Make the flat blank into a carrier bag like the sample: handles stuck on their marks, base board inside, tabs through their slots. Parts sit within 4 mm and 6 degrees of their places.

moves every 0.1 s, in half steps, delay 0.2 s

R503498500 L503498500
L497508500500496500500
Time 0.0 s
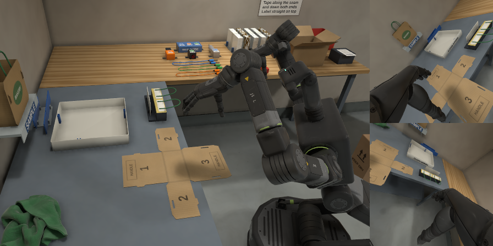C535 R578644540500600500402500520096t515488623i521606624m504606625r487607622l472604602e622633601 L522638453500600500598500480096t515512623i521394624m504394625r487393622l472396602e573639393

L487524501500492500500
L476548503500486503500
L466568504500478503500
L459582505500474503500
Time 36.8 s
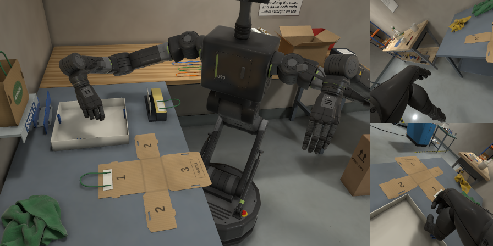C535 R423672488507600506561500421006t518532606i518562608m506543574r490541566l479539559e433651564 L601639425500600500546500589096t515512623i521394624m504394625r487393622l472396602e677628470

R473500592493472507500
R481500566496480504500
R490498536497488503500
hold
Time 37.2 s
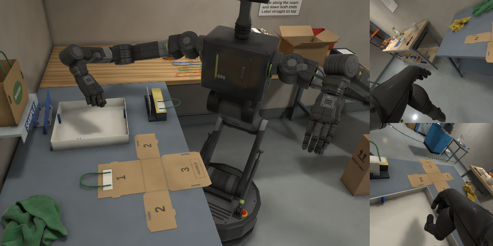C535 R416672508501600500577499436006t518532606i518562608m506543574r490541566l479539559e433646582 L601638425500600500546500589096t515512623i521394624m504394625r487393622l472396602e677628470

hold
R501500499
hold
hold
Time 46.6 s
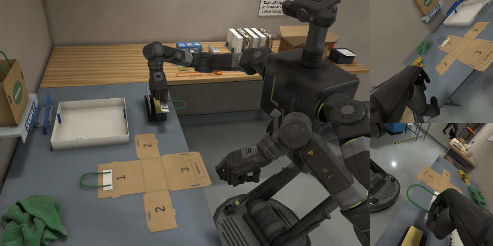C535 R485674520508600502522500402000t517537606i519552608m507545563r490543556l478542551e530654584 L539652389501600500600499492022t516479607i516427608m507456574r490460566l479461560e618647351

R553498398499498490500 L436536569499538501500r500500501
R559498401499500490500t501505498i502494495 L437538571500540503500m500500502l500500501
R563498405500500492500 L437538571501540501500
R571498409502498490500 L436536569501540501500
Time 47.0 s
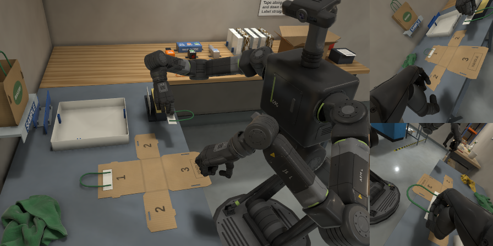C535 R494674498516599503523499403000t517537606i519552608m507545563r490543556l478542551e523658573 L526660403501600500594499465017t516476606i517432607m506456574r490460566l479461559e601654357

R574500412502498490500 L436538569501538501500
R575506416500498492500 L436546569500536503500
R572522424499500493500 L440556565500534503500
R558554436500500494500 L449572557500526503500
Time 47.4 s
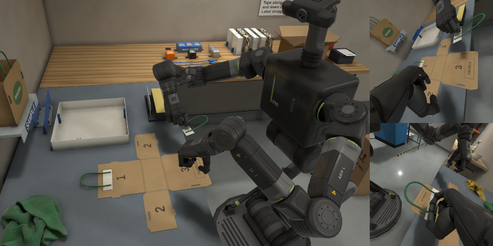C535 R508674480522597505524499403000t518537606i522552607m507545563r490543556l478542551e519663561 L512668417501600500581500441018t516477606i517430607m506456575r490460566l478461560e587658366

R539584454 L460588545500516500500
R524596467499500499500 L470596533
R517596474 L479594524
R511576479 L488572516
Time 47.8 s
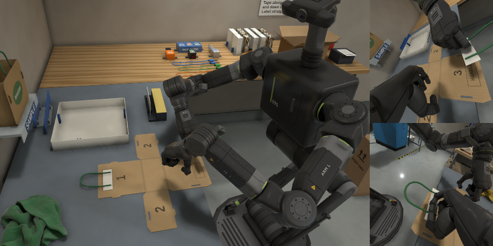C535 R519684466526596505524499403000t518537606i522552607m507545563r490543556l478542551e521670553 L501683429500600500568500427018t516477606i517430607m506456575r490460566l478461560e579663376

R508552488 L492548510
R505524493 L497524506
hold
hold
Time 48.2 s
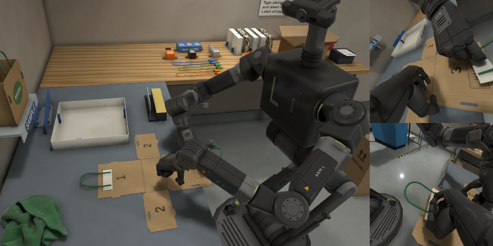C535 R522700462527596505524498403000t518537606i522552607m507545563r490543556l478542551e525677552 L497698433501600500567499426018t516477606i517430607m506456575r490460566l478461560e579670381

R501498501t502506497i499494496
hold
hold
R501496501 L503498497
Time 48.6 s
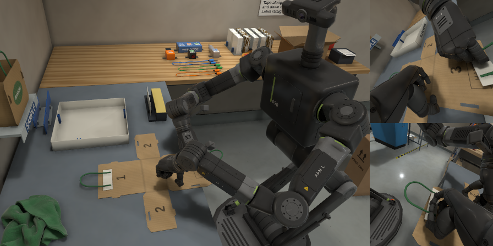C535 R522701462526596505524498403000t518537606i522552607m507545563r490543556l478542551e526677552 L497700433500600500568500426018t516477606i517430607m506456575r490460566l478461560e579670382

hold
hold
hold
R500498500501502507500 L497496500
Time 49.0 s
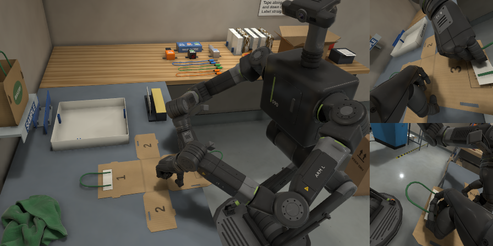C535 R522701462526596505524498403000t518537606i521552607m507545563r490543556l478542551e526677552 L497700433500600500568500426018t516477606i517430607m506456575r490460566l478461560e579670381

R499496499502506514500
R497494497502510523500 L494494500
R497494497503512527500 L496494501500500503500
R499496499503510524500
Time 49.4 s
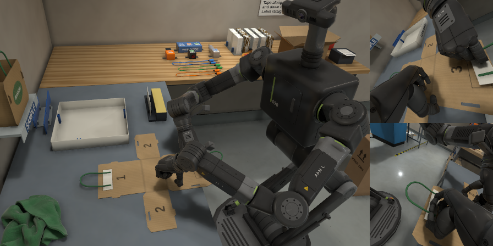C535 R521701462522597505522500403000t518537606i521552607m507545563r490543556l478542551e526677552 L497699433500600500568500426018t516477606i517430607m506456575r490460566l478461560e579670382

R499496499503508519500
hold
R500498500501500504500
hold
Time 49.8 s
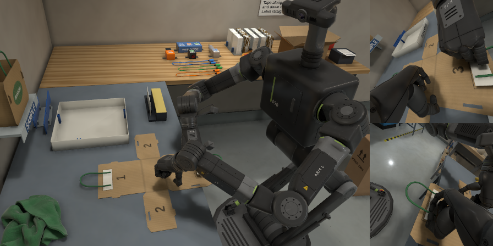C535 R520701462507600506515505401000t518537606i521552607m507545563r490543556l478542551e526676554 L496699433499600500568500426018t516477606i517430607m506456575r490460566l478461560e579670382

hold
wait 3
R503498497
hold
hold
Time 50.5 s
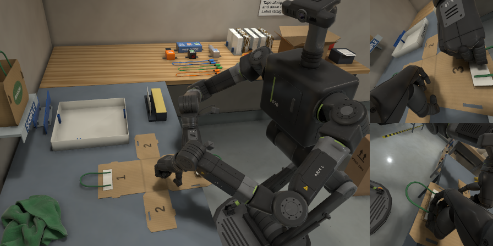C535 R520701462505600506515506401000t518537606i521552607m507545563r490543556l478542551e525676554 L496699433499600500568500426018t516477606i517430607m506456575r490460566l478461560e579670382

hold
R501502501499502501500 L501510499500498500500
R503508503500502503500 L501520499
R503510503 L501530499501498499500
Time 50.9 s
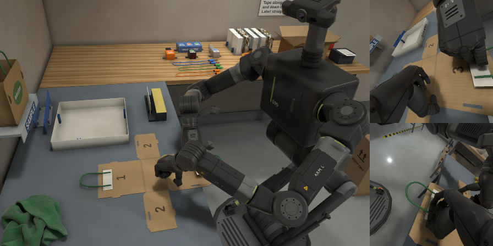C535 R520701461505600506515505401000t518537606i521552607m507545563r490543556l478542551e525676553 L496699433499600500568500426018t516477606i517430607m506456575r490460566l478461560e579670382

R501510501500502503500 L501528501
R501510501 L501524501
R503508500 L501516501
R503508500 L503508500
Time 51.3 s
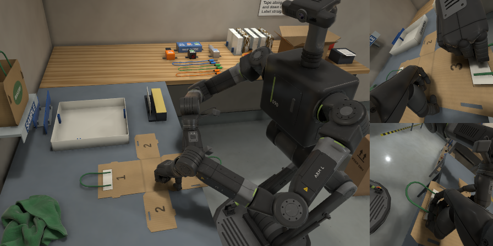C535 R520703462503600506513505401000t518537606i521552607m507545563r490543556l478542551e526676554 L496705433500600501569500427018t516477606i517430607m506456575r490460566l478461560e580672383

R501508499 L503508500499500499500i500499501
hold
Lt501500501
hold
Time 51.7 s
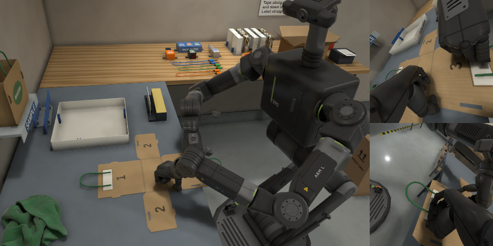C535 R520705462503600506513505401000t518537606i521552607m507545563r490543556l478542551e527677555 L496706433500600500569500427018t516477606i517430607m506456575r490460566l478461560e580672383

hold
R500500500 L503508500i499499502
R500502500
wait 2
Rt501503498i499497498 Li499498502
R501502501t500500501i500499500
Rt500499500i500501500 Lt501499501
R501504501t500498500i500502500 Li499498503
R501506501t500497500i500503500
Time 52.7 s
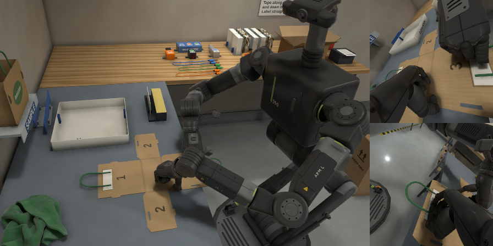C535 R520705462503600506513505401000t518537606i521552607m507545563r490543556l478542551e527677555 L496705433500600500569500427018t517476606i517431607m506456575r490460566l478461560e580672383

R501508501t500496501i501504501 Li499497503
Rt500491502i500513502m500499504r500500503l501498502
Rt500490502i498516502m500499506r500499504l500499503
R501500501t499489502i497516502r500498507l501498506
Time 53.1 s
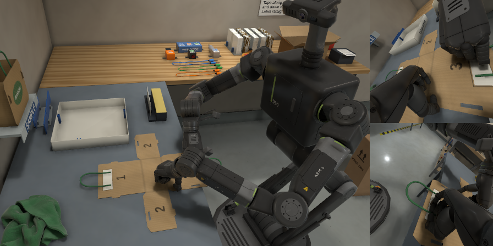C535 R520705462503600505513505401000t518534605i521553606m507545563r490543556l478542551e527678555 L496705433500600501569501427017t517476607i517431608m506456575r490460566l478461560e580672383

R501496501i495512502m500500506l500499503 Lt501500500i499496502
R500484500t500499500i496505502m500500506r500499506l501498505
R500472500t500502499i499500501 L503508500
R501454499t500506498i501494499m500500501r500500501l501500501 L503496500
